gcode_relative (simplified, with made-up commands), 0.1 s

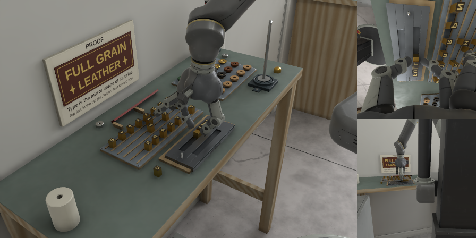R 427 345 53, 8 2 -100, 96 26 8, 22, tips 0 -24 176, 30 116 164, 0 21 178, -30 107 171. Base. Camera -170 885 631, 64 -51 -57, -64 -77 -3

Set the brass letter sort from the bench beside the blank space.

G91 G1 X-0.8 Y3.4 Z4.6 A0.0 B0.0 C0.0 S20.9
M100 (index) 0.0 1.8 -2.0
